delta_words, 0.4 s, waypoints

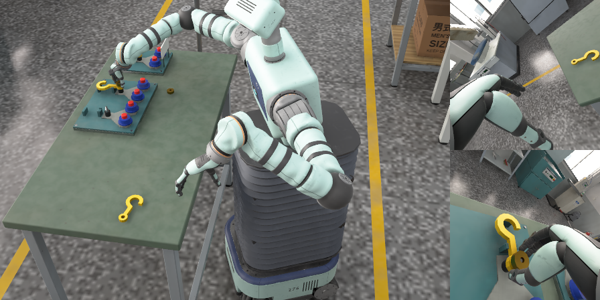R -454 1157 1730, 0 100 0, -60 0 80, 32, tips 12 17 105, 18 61 105, 3 62 105. L -87 934 918, 0 100 0, 98 0 22, 81, tips 13 10 103, 18 -89 104, 3 -89 105. Base. Camera 2022, -1 66 75, 100 2 0

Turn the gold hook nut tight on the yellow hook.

R right 1 tipnear 1 ccw 49 open 1t501500500i500500500m501500500 L right 1 up 1 away 1 tipaway 0 B500500500
